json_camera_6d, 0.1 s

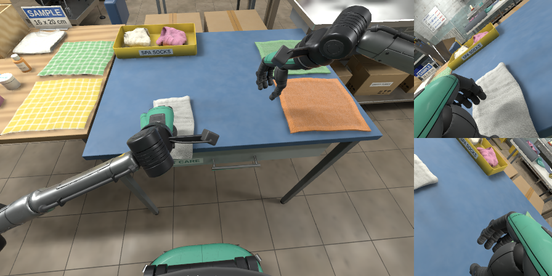R 166 -131 517, 0 57 82, -41 -75 52, 32, tips 15 24 124, 21 70 125, 4 70 125, -13 71 122, -27 72 109. L -101 -17 520, -5 31 95, 17 94 -30, 60, tips 15 -9 125, 21 -84 125, 5 -84 125, -13 -85 122, -28 -87 109. Base. Head -5 47. Camera 1267, 0 -57 -82
{"right": {"position": [0.166, -0.131, 0.517], "rotation": [-0.910, 0.338, -0.239, -0.414, -0.745, 0.523], "gripper": 0.032, "thumb": [0.015, 0.024, 0.124], "index": [0.021, 0.070, 0.125], "middle": [0.004, 0.070, 0.125], "ring": [-0.013, 0.071, 0.122], "little": [-0.027, 0.072, 0.109]}, "left": {"position": [-0.101, -0.017, 0.520], "rotation": [0.984, -0.148, 0.096, 0.170, 0.939, -0.299], "gripper": 0.060, "thumb": [0.015, -0.009, 0.125], "index": [0.021, -0.084, 0.125], "middle": [0.005, -0.084, 0.125], "ring": [-0.013, -0.085, 0.122], "little": [-0.028, -0.087, 0.109]}, "base": [0.000, 0.000, 0.000], "head": [-0.080, 0.820]}

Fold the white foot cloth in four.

{"right": {"position": [0.166, -0.131, 0.517], "rotation": [-0.910, 0.338, -0.239, -0.414, -0.745, 0.523], "gripper": 0.032, "thumb": [0.015, 0.024, 0.124], "index": [0.021, 0.071, 0.125], "middle": [0.004, 0.071, 0.125], "ring": [-0.013, 0.071, 0.122], "little": [-0.027, 0.072, 0.109]}, "left": {"position": [-0.099, 0.003, 0.510], "rotation": [0.992, -0.112, 0.066, 0.122, 0.975, -0.183], "gripper": 0.040, "thumb": [0.015, -0.020, 0.124], "index": [0.021, -0.079, 0.125], "middle": [0.005, -0.080, 0.125], "ring": [-0.013, -0.084, 0.122], "little": [-0.028, -0.086, 0.109]}, "base": [0.000, 0.000, 0.000], "head": [-0.080, 0.820]}
